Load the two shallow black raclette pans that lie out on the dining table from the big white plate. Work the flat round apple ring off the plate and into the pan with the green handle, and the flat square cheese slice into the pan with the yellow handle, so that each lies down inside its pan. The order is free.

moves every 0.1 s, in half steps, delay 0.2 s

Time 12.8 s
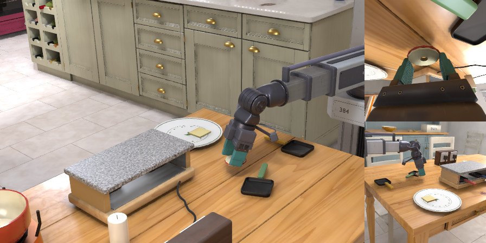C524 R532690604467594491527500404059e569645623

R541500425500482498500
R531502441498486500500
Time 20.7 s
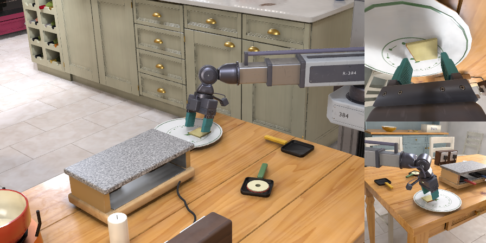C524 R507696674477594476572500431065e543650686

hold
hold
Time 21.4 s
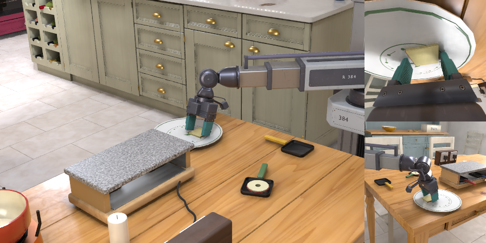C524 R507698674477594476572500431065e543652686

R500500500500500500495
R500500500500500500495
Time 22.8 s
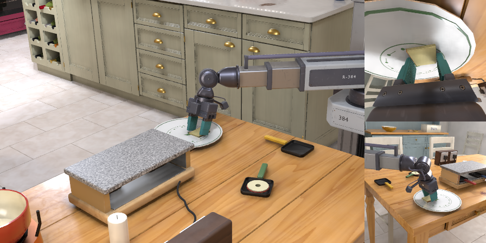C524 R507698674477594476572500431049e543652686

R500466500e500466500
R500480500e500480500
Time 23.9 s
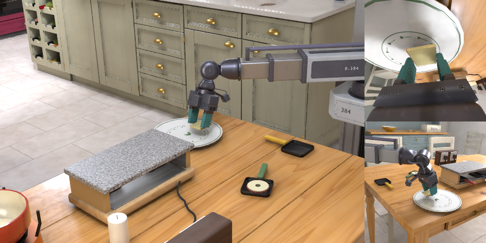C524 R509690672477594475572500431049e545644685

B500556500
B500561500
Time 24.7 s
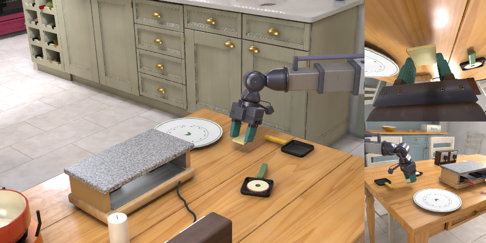C524 R544690639477594476572500431049e578644653

B499512500
hold
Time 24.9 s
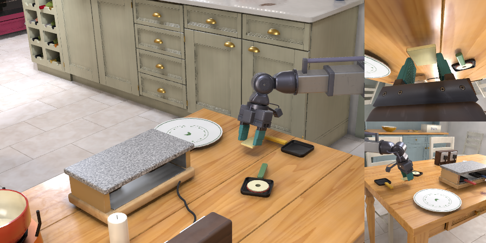C524 R548690635477594476572500431049e584644647

hold
hold
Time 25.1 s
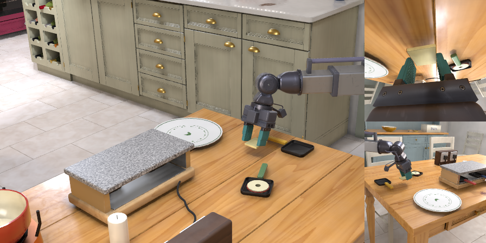C524 R551690633477594476572500431049e587644645

hold
hold
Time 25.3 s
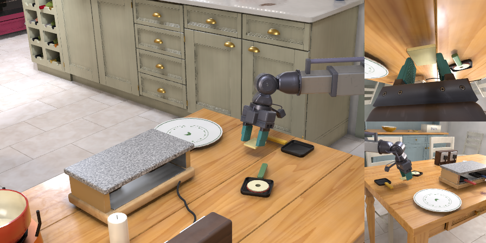C524 R550690633477594476572500431049e587644645

hold
R518500502
R538500504
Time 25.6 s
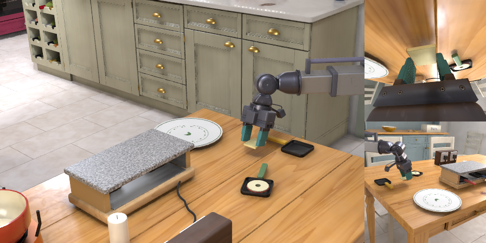C524 R550690633477594476572500431049e587644646

R564500508
R581500512502498498500
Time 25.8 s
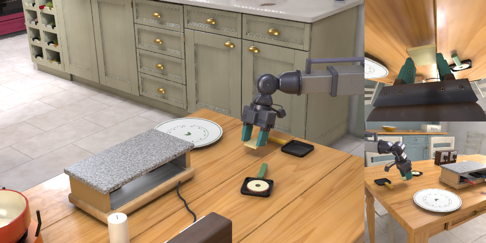C524 R552690633477594476572500431049e588644646

R595500513
R596502511
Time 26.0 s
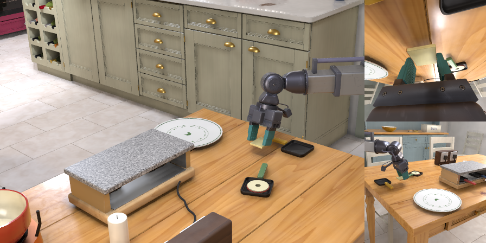C524 R557690634477594476572500431049e594644646

R588502511500498498500
R574502510
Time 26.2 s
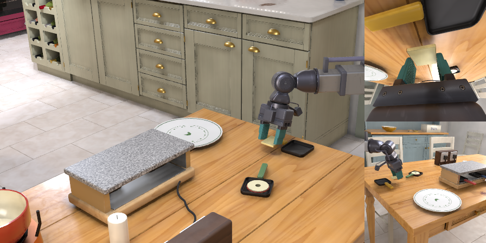C524 R567690635477594476573500431049e603644647

R556500506
R540500505
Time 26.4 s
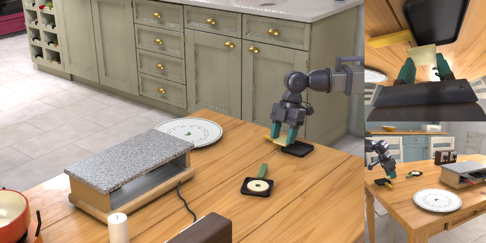C524 R577691637478595476573500432049e612644648

R524502503
hold
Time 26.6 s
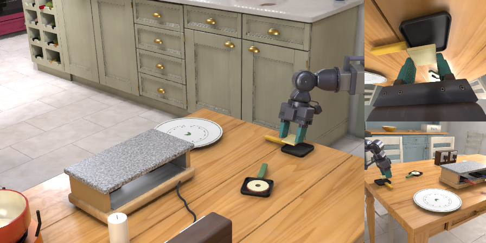C524 R583690637478595476573500432049e618644648

R502500500
hold
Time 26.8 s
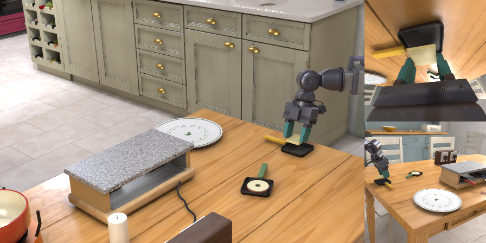C524 R586691638478595476573500432049e621644649

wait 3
R500506500
R500518500e500518500
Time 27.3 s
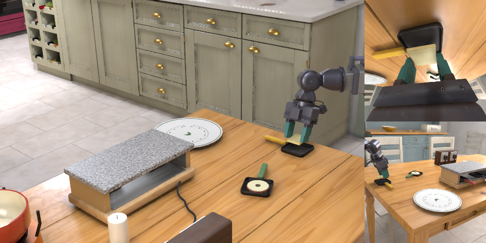C524 R586691638478595476573500432049e621644649

R500534500e500534500
R500542500e500542500
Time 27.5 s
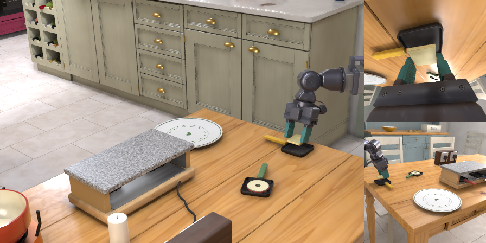C524 R586691638478595476573500432049e621645649

R500536500e500536500
R500520500e500520500
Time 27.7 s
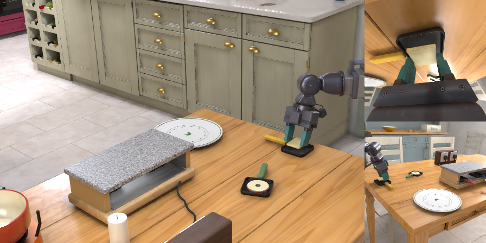C524 R586694638478595476573500432049e621648649

hold
hold
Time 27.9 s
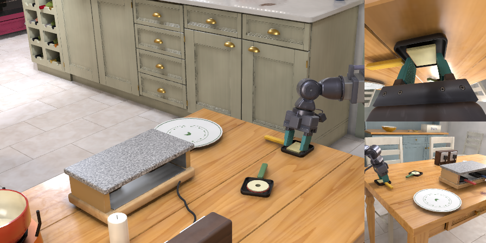C524 R586699638478595476573500432049e621652649

R500500500500500500508
hold
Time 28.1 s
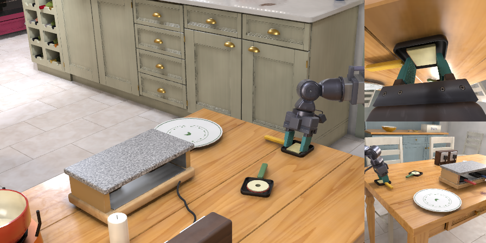C524 R586699638478595476573500432049e621653649

hold
hold
hold
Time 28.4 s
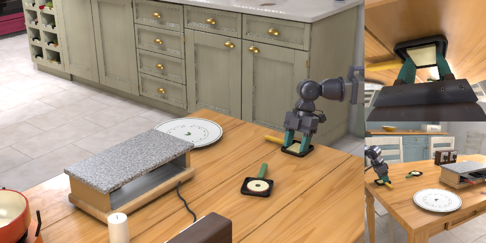C524 R586699638478595476573500432049e621653649

hold
hold
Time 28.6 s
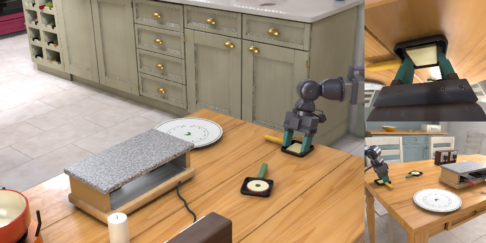C524 R586699638478595476573500432057e621653649

hold
R500498500
R500488500e500488500
R500472500e500472500
R500454500e502460500
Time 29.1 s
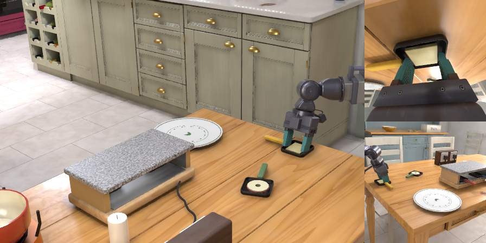C524 R586698638478595476573500432057e621653649

R500442500e503454503
R500440500e503452503
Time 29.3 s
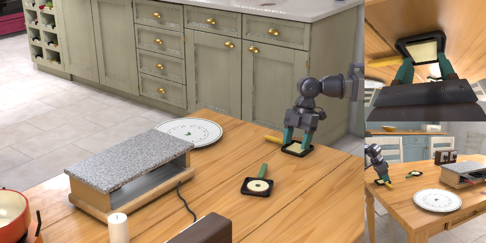C524 R586695638478595476573500432057e621650649

R500440500e504454501
R500442500e502454500
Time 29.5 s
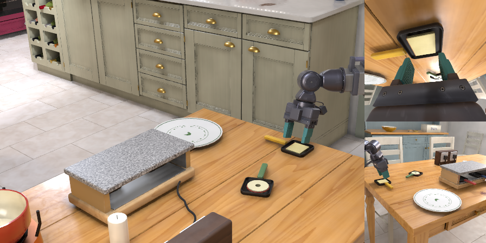C524 R586690638478594475573500432057e622645649

R500442500e502454500
R500446500e500454498
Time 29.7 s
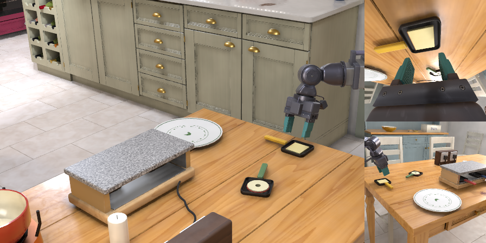C524 R586686638477594475573500432057e622640649

R500456500e497454497
R500474500e498472498
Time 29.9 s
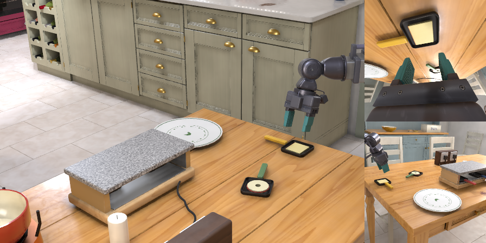C524 R586680638478594475573500432057e622635649

hold
hold
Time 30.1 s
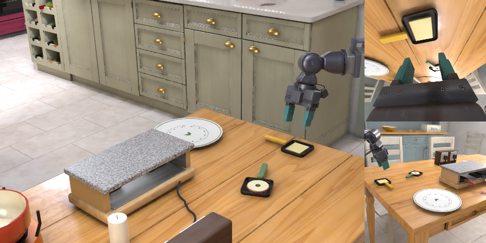C524 R586676638478595476573500432057e622630649

hold
hold
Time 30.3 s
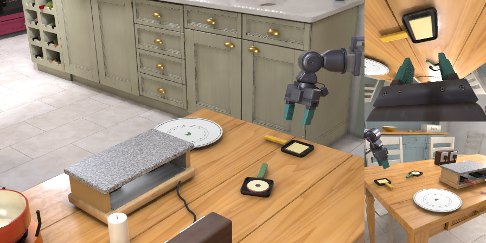C524 R586675638478595476573500432057e621629649

R500500500500500500538
hold
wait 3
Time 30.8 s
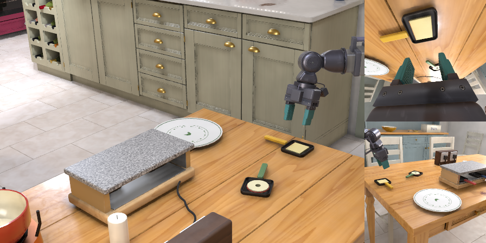C524 R586675638478595476573500432057e621629649

hold
hold
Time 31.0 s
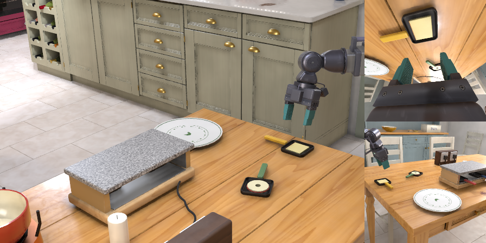C524 R586675638478595476573500432067e621629649

hold
hold
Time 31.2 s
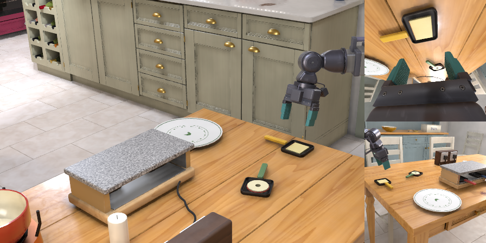C524 R586675638478595476573500432085e621629649

hold
hold
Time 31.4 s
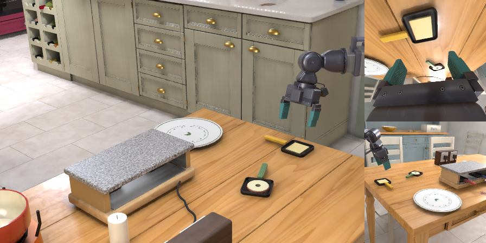C524 R586675638478595476573500432094e621629649

hold
hold
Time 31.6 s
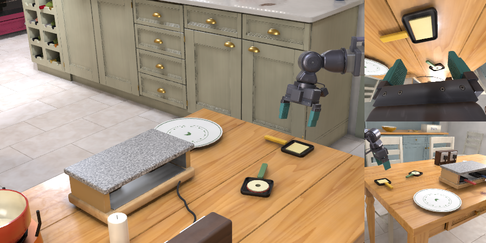C524 R586675638478595476573500432094e621629649

hold
hold
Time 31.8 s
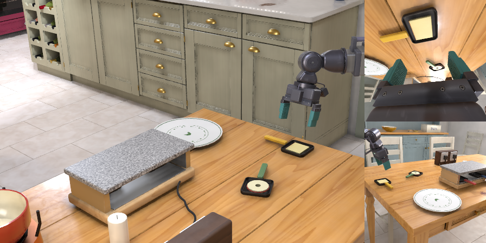C524 R586675638478595476573500432094e621629649

hold
hold
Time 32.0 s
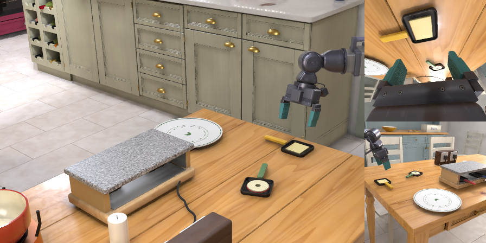C524 R586675638478595476573500432094e622629649

done
